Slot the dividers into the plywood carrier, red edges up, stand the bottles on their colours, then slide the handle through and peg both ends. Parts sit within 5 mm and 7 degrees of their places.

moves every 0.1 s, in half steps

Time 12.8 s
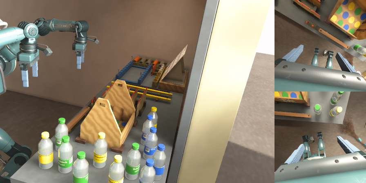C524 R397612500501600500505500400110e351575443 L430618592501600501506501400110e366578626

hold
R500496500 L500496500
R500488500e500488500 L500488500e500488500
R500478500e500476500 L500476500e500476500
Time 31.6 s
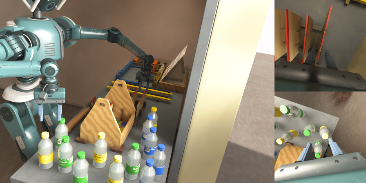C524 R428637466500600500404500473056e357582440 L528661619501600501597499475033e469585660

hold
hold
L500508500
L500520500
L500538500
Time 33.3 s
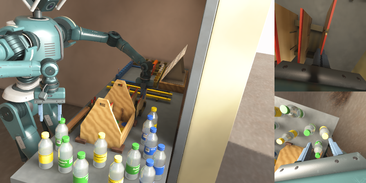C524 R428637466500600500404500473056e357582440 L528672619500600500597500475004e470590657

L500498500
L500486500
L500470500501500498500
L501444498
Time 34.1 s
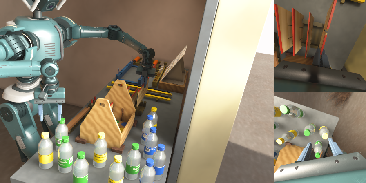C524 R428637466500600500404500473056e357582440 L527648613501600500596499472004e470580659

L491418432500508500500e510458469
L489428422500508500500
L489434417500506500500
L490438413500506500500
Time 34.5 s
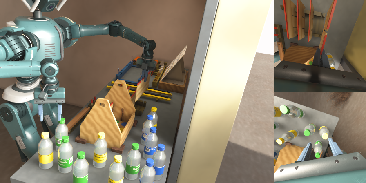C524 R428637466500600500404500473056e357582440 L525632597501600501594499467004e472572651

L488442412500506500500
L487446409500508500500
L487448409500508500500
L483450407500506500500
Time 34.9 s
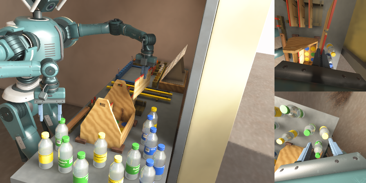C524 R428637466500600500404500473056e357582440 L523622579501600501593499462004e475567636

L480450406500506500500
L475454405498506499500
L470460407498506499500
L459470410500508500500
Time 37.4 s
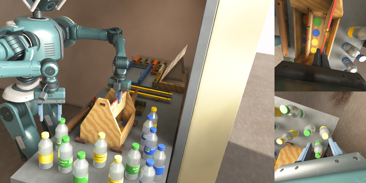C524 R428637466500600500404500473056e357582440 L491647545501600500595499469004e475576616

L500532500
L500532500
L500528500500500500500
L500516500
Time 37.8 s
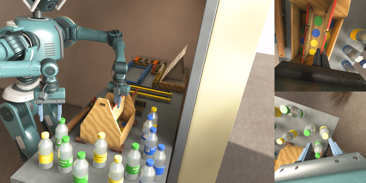C524 R428637466500600500404500473056e357582440 L491655545502600500597498475004e475580615

L500506500
hold
hold
hold
L500512500
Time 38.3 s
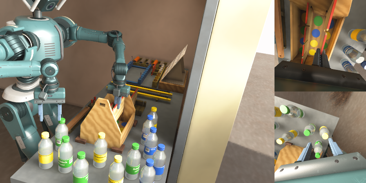C524 R428637466500600500404500473056e357582440 L491655545502600500597498475004e475580615

L500526500
L500544500
L500556500
L500556500
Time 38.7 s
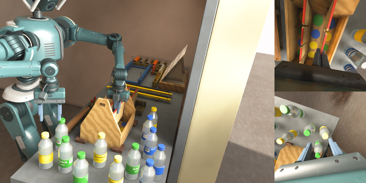C524 R428637466500600500404500473056e357582440 L491664545502600500597498475004e475585613

L500548500
L500532500
L500518500
L500508500
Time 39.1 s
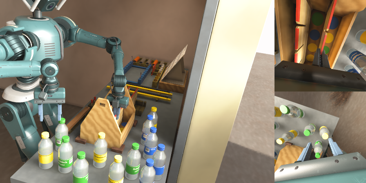C524 R428637466500600500404500473056e357582440 L491672545502600500597498475004e474590612

hold
hold
L500502500499500502529
hold
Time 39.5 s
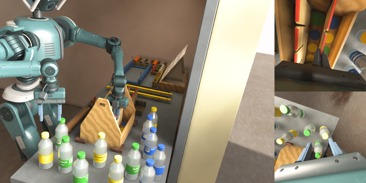C524 R428637466500600500404500473056e357582440 L491672545501600500597499475009e474590612

hold
hold
hold
hold
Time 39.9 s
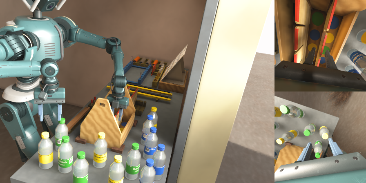C524 R428637466500600500404500473056e357582440 L491672545501600500597499475033e474590612

L500492500
L501476498501500498500
L500452500
L497428505
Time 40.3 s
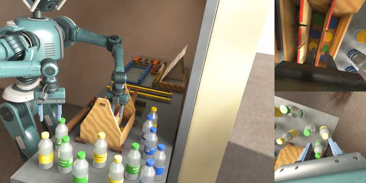C524 R428637466500600500404500473056e357582440 L491665545502600500597498475033e475587613

Re500502500 L486414518e506440531
L471412534
L456424553
L442440567
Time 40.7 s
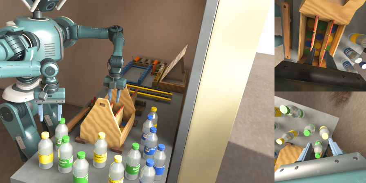C524 R428637466500600500404500473056e357582440 L483648553502600500597498475033e476575623

L435458579
L434472585
L441486591
L453494597
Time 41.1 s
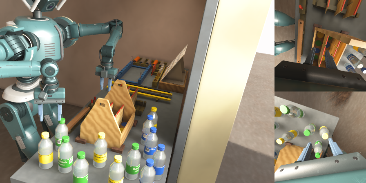C524 R428637466500600500404500473056e357582440 L470642572502600499597498475033e474568641

L470504604
L486514608e463504603
L504524608e455508601
L522532604
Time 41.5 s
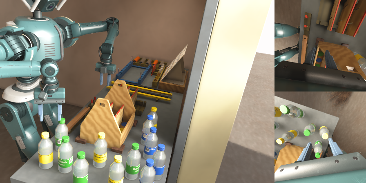C524 R428637466500600500404500473056e357582440 L468645595502600499597498475033e466569664

L534536597
L543542593
L550544590502500501500
L552544586
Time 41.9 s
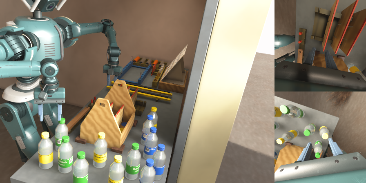C524 R428637466500600500404500473056e357582440 L478654614501600499597499475033e455575680

L546538579
L539534568e473510526
L529524552e483502516
L519514533
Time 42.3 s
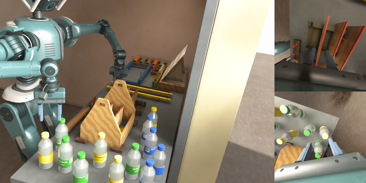C524 R428637466500600500404500473056e357582440 L485661628501600500597499475033e449578686

L509508518
L503502506
hold
L500500500
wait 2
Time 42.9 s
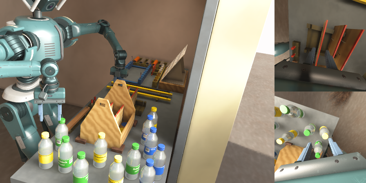C524 R428637466500600500404500473056e357582440 L486661629501600500597499475033e448578687

L500508500
L500520500
L498536499
L498546499
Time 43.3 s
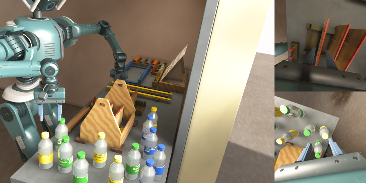C524 R428637466500600500404500473056e357582440 L486667629501600500597499475033e449579686

L500540500
L500526500
hold
hold
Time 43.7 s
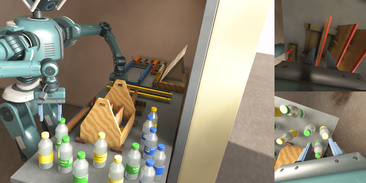C524 R428637466500600500404500473056e357582440 L486672629501600500597499475033e451582685

L500500500
hold
L500500500500500500468
hold
hold
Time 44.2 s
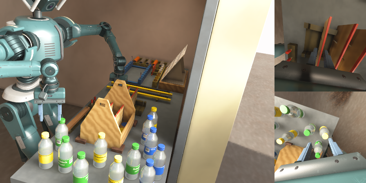C524 R428637466500600500404500473056e357582440 L486672629501600500597499475017e451582685

hold
hold
hold
L500498500
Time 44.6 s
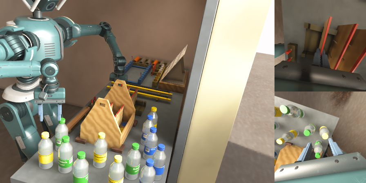C524 R428637466500600500404500473056e357582440 L486672629501600500597499475003e451582685

L500486500
L501468498
L501440498
L501416498
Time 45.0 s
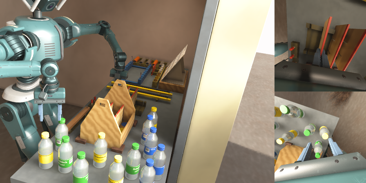C524 R428637466500600500404500473056e357582440 L486662629501600500597499475003e449580687

L500400491500506500500e486468509
L499396481502512501500
L497396467502524501500
L496400457503532499500
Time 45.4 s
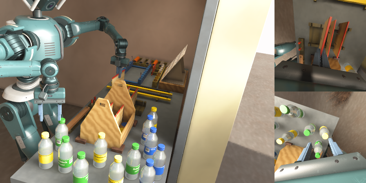C524 R428637466500600500404500473056e357581440 L485640624501600501593499462003e448573687

L495406445503536499500
L495412436503536499500e532456461
L495418429502536501500e535452451
L494422422500538500500e534450444
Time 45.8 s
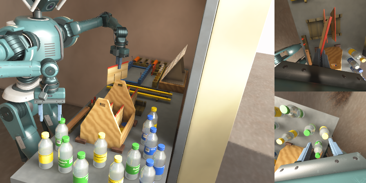C524 R428637466500600500404500473056e357582440 L484623612502600502581500441003e454564679

L492428417501538498500
L492434412501536498500
L491444407501536498500
L492454400501536498500
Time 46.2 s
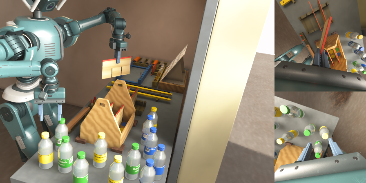C524 R428637466500600500404500473056e357582440 L482608591505600503559500419003e462555664

L491470398501536498500e530472409
L490486395499538497500e527480406
L491508393499538497500e526494405
L492530396501536498500e524508404
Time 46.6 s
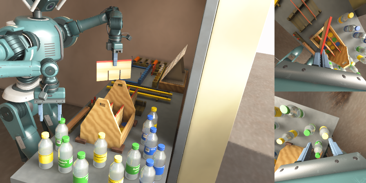C524 R428637466500600500404500473056e357582440 L481607568507600503534500406003e468550643

L493550403498536499500e520520411
L492562412498536499500
L495572420499538497500
L495578420499538497500
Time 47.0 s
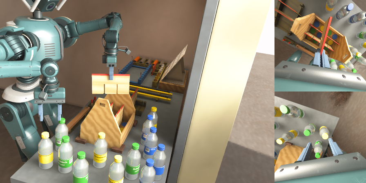C524 R428637466500600500404500473056e357582440 L479620549508600501506501400003e472556624

L495580425499536497500
L495578429499534497500
L495568441499530497500
L498558453499526497500
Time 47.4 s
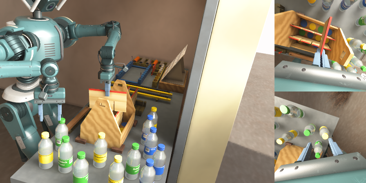C524 R428637466500600500404500473056e357582440 L478634536509600500484501401003e473567609

L500540470498518499500
L500524482498510499500
L499510493
L499504497
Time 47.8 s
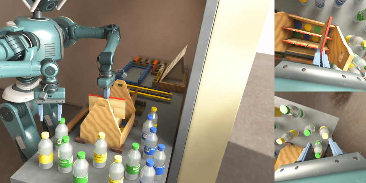C524 R428637466500600500404500473056e357582440 L478640531510599498475500403003e472571605

hold
hold
L501510503
L501522503
L501530503
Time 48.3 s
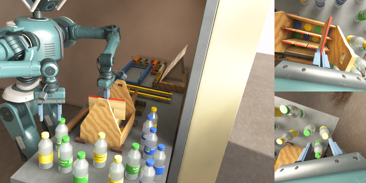C524 R428637466500600500404500473056e357582440 L478643531510599498475500403003e472572605

L500530500
L501534498
L503538499
L500532500
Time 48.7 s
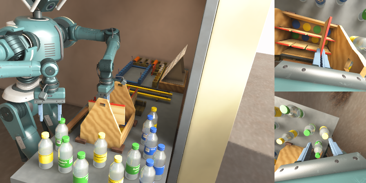C524 R428637466500600500404500473056e357582440 L478650531510600498476501403003e473576604

L497524501
L495518502
L492516502
L497512501502502505500
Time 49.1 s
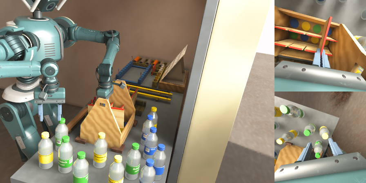C524 R428637466500600500404500473056e357582440 L477655531510599498476500403003e473578603

L505510498502502513500
L508514498504500514500
L508516498502500508500
L505510498501500503500
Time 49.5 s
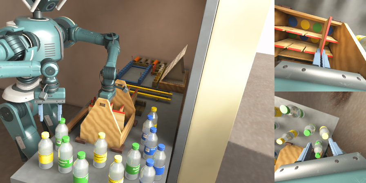C524 R428637466500600500404500473056e357582440 L479658531502600500475501403003e472582602

hold
L500500500
hold
L500502500
L500518500
L500536500501500503500
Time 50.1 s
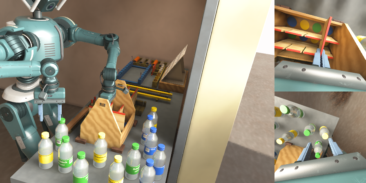C524 R428637466500600500404500473056e357582440 L479659531502600500475500403003e472584601

L500550500
L500556500500500500500
L500544500
L500528500
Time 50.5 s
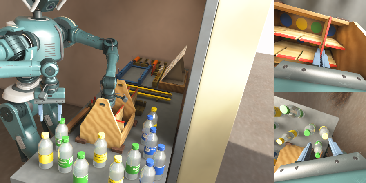C524 R428637466500600500404500473056e357582440 L479671531501600500475501403003e471590600

L500512500
L500504500
hold
hold
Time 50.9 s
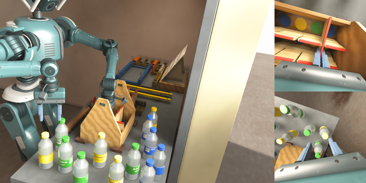C524 R428637466500600500404500473056e357582440 L479672531501600500475501403003e471591599

hold
L500502500500500500529
hold
hold
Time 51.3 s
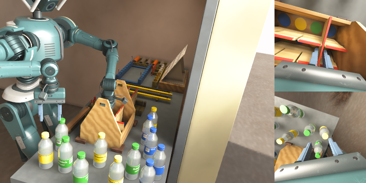C524 R428637466500600500404500473056e357582440 L479672531501600500475501403016e471591599

hold
hold
hold
L502492501
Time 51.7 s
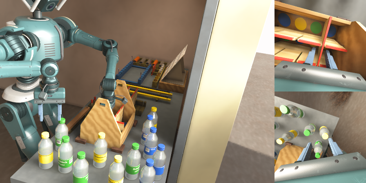C524 R428637466500600500404500473056e357582440 L479672531501600500475501403032e471591599

L502478501
L500454500500498500500e505466507
L498430504500492500500e508450511
L495416518500484500500
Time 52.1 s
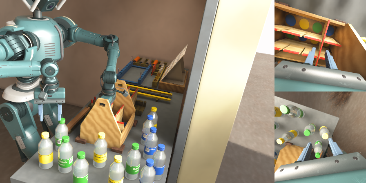C524 R428637466500600500404500473056e357582440 L479661531501600500479500402032e472585601

L488416539500472500500
L482428559500464500500
L476446575500462500500
L473462585502462501500
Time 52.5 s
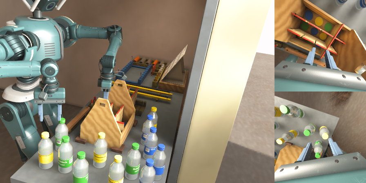C524 R428637466500600500404500473056e357582440 L475646545502600500505500400032e475573615

L472476591502462501500
L472486596500462500500
L473492597499462502500
L477498599501462503500e488482591
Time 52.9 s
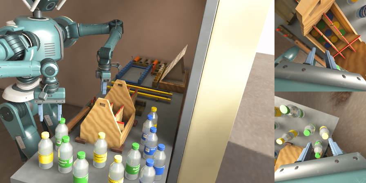C524 R428637466500600500404500473056e357582440 L468643566502600499533499406032e475568634

L485502601502464501500
L495504599502464501500
L506508600502462501500
L518514598502462501500
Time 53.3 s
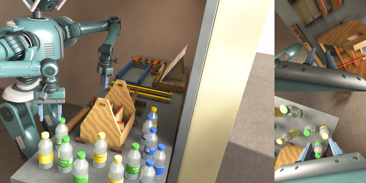C524 R428637466500600500404500473056e357582440 L468645587501600500558499418032e470567655

L530518593500462500500
L543524586500462500500e460516576
L554528578502464501500e466512555
L564530570502464501500
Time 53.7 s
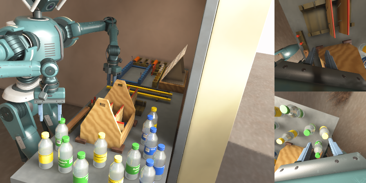C524 R428637466500600500404500473056e357582440 L478650605501600500578499438032e461570672

L571532563501464498500
L573534559501462498500
L571536558500462500500
L563532556500466500500
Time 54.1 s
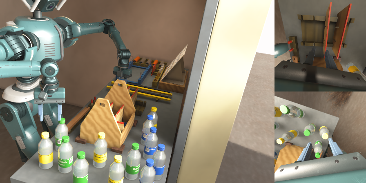C524 R428637466500600500404500473056e357582440 L493657618501600500593499462032e458574677

L551528550501472498500
L536520539501480498500
L522512527500488500500
L509506516500494500500
